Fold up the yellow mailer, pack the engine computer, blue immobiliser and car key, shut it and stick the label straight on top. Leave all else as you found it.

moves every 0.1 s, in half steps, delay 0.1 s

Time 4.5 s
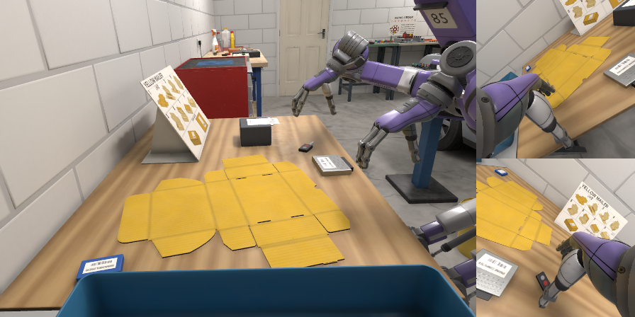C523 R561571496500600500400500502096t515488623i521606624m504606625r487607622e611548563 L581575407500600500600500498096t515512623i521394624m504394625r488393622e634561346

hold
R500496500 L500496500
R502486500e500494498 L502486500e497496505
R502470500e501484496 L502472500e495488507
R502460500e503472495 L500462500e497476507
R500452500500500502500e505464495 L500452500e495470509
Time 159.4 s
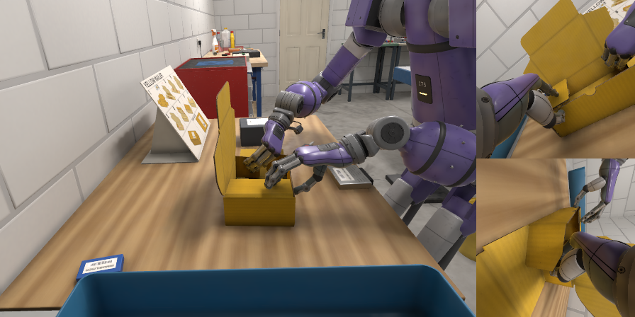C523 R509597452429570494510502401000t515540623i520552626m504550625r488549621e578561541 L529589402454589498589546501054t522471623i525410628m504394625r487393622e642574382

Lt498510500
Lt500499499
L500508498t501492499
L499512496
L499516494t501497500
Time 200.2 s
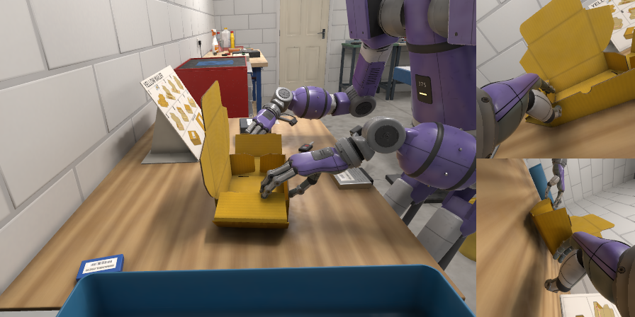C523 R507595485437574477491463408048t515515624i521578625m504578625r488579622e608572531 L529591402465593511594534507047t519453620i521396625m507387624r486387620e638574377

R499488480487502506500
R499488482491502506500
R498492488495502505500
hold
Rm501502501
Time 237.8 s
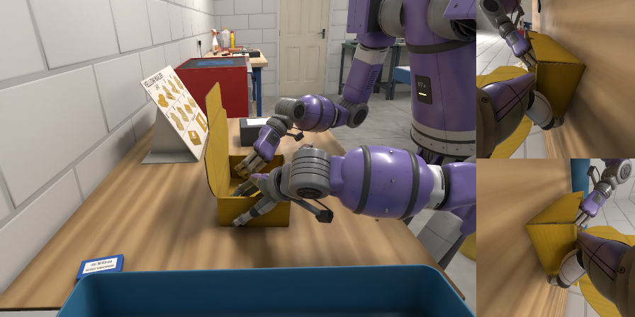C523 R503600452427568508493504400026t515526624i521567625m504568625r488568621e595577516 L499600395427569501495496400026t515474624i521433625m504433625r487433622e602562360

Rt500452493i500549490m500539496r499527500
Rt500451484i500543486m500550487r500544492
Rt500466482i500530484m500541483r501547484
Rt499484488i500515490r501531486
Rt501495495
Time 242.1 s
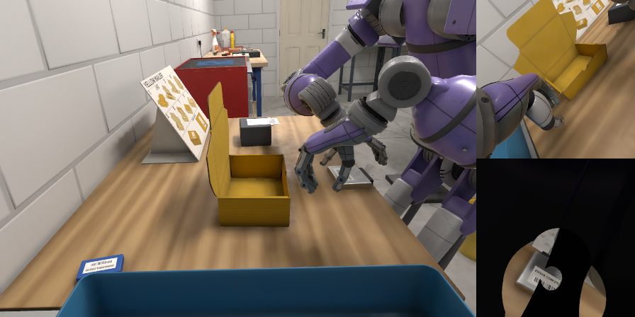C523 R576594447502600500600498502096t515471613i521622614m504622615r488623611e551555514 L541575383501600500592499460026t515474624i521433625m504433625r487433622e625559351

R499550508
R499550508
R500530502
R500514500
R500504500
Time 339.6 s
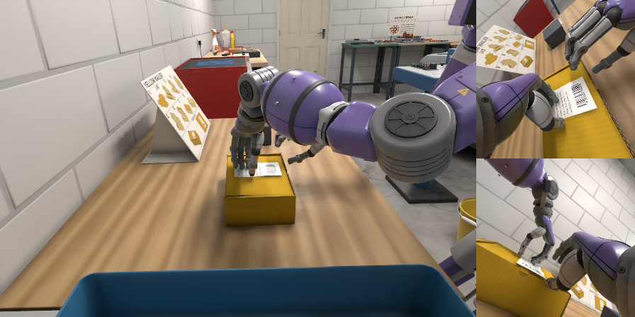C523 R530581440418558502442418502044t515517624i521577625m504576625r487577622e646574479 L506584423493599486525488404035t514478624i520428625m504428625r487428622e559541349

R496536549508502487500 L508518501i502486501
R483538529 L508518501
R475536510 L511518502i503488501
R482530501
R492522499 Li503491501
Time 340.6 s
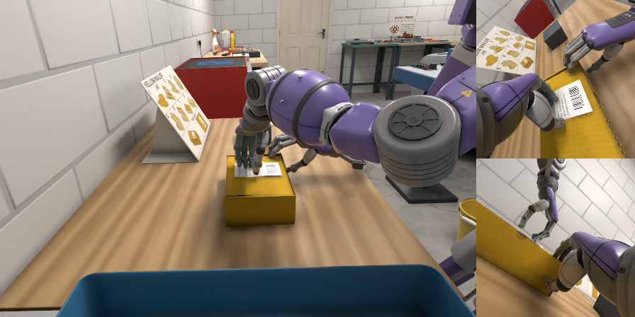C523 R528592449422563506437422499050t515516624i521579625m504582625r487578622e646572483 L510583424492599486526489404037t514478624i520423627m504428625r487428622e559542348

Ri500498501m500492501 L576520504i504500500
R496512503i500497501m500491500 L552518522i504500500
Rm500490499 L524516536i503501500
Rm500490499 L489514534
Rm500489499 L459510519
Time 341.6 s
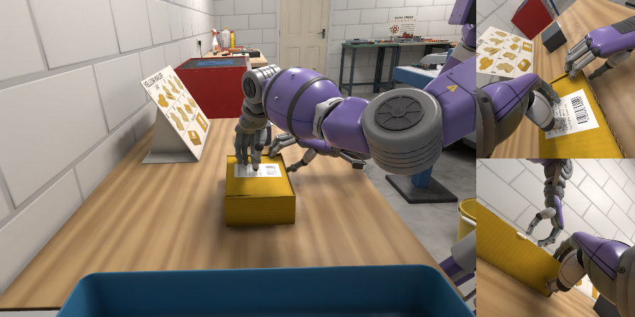C523 R528592448422563506437422499048t515516624i521578625m504581626r487578622e646572483 L509584430494599485525487404033t515478624i524431625m504429625r487428622e558541355

Rm500486497 L449514474
L468516455i498491501
Rm500485497 L488516439
L508518440i497498500
Rm499484496 L527520453i498505500
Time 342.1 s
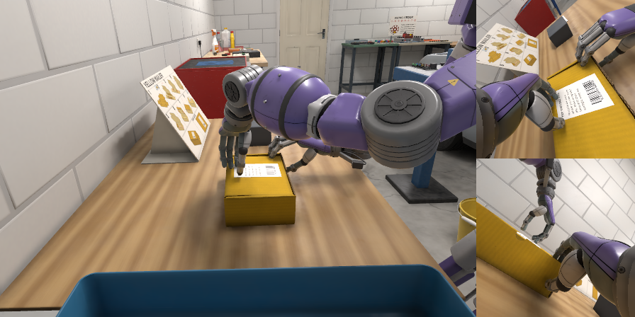C523 R528592449422563506437422499048t515516624i521577625m504580626r487578622e645572483 L499583422493599487525489404041t515478624i521416626m504429625r487428622e556538354

Ri500498500 L548520472i499512500
Rm500484496 L562520484i500520500
Rm500484496 L570520492i502518499e518516463
Ri500499501m500483496 L570518496i502514499
Rm500483496 L572518496i503511499
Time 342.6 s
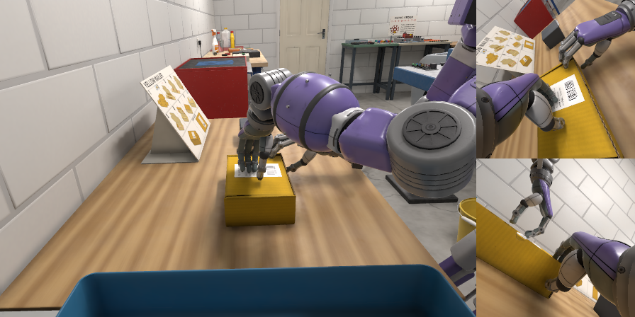C523 R528592448422563506437422499047t515516624i521576625m504580625r487578622e645572483 L512584418492599486526489404036t515478624i518425626m504429625r487428622e561543342

L568516495
Ri500499500m500482496 L544514495i502507499
Ri500500499 Li501501500
Li501498500
Ri500501500m501482495 Li501496501
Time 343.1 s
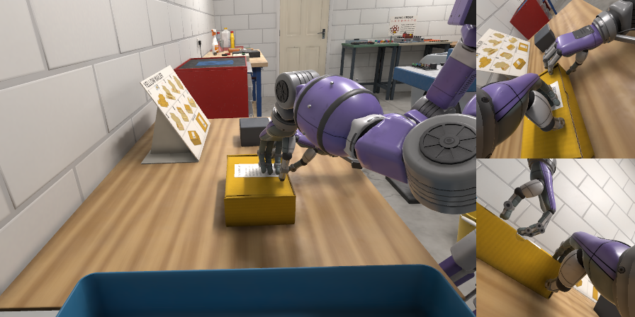C523 R527592448422562506437422499047t515516624i521576625m504579626r487578622e645572483 L523585417493599485526487404030t515478624i521437624m504429625r487428622e564545337

R501514504t500497500i500504500m501485496r500503500 L502506500t500502500i501492501m500498501r500498500
R501496504t500492500i500511500m500491497r500509500 L502486498t500508500i501484501m500491501r500493500
R503474508t500489500i500512500m500496498r500512500 L505466491t500513500i501476501m500484500r500488500
R515456528m499500499 L512454462t501515500i500477500m500483500r500485500
R529450552i500503500m500509501r500504500 L523458429i499489500m500491500
R537448567m500513502 L531462408t500506500i499498500
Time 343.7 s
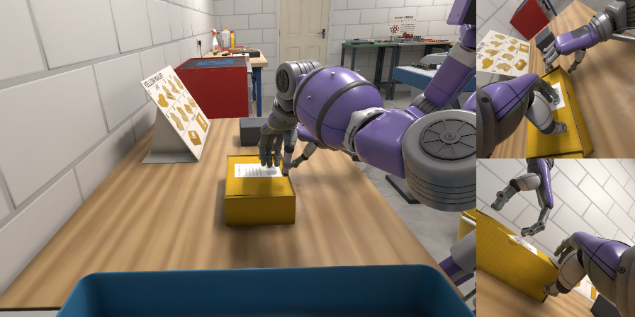C523 R529587451423564506436423499061t515506624i521589625m504575624r487589622e646570487 L524579414493599484525486404062t515490624i522413625m504413625r487415622e564543334

R538452571m500511501 L533466405
R539452577m500507500 L532466401
R538456571m500503500 L532466401
R524470545 L532466401
L530468410
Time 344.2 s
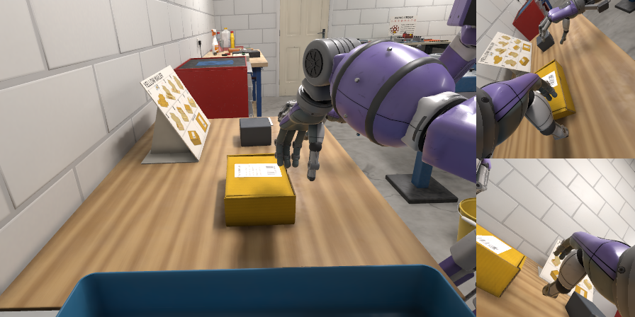C523 R539574470424564506436423499070t515504624i521589625m504589625r487590622e656557506 L532569389493598484525486404071t515496624i521410625m504410625r487410622e574534310

L518480440
hold
hold
hold
hold
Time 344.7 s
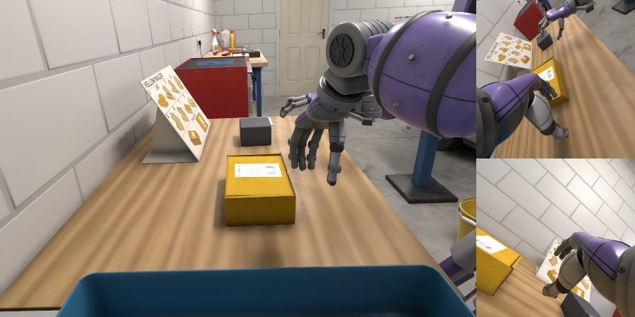C523 R540572472424564506436423499070t515504624i521589625m504589625r487590622e657556507 L536565377493599484525486404071t515496624i521411625m504410625r487410622e581525299

hold
R502500500
R504500499 L500502498
hold
hold
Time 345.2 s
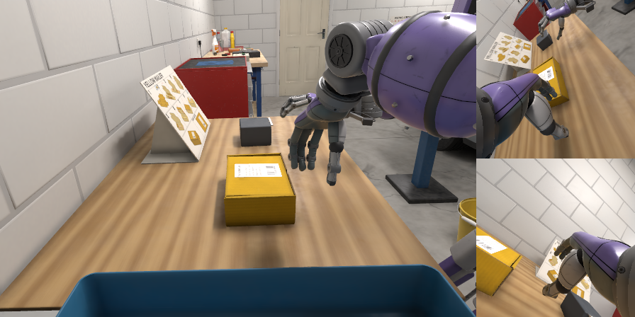C523 R540572471424564506436423499070t515504624i521589625m504589625r487590622e658556507 L536565377494599484525486404071t515496624i521411625m504410625r487410622e581525299

hold
hold
hold
hold
hold
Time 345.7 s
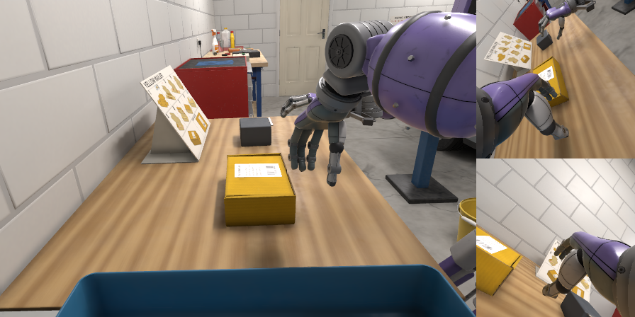C523 R540572471424564506436423499070t515504624i521589625m504589625r487590622e658556507 L536565376494598484525486404071t515496624i521411625m504410625r487410622e581525299

hold
hold
hold
hold
hold
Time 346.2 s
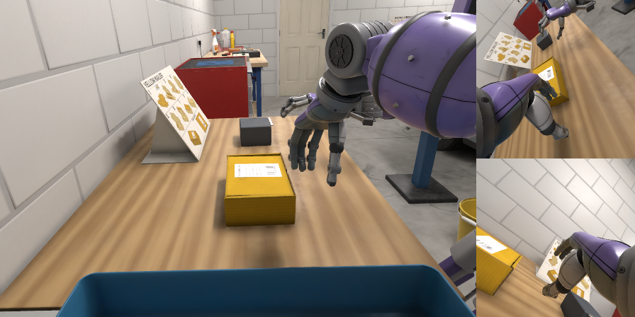C523 R540572471424564506436423499070t515504624i521589625m504589625r487590622e658556507 L536565376494598484525486404071t515496624i521411625m504410625r487410622e581525299

done
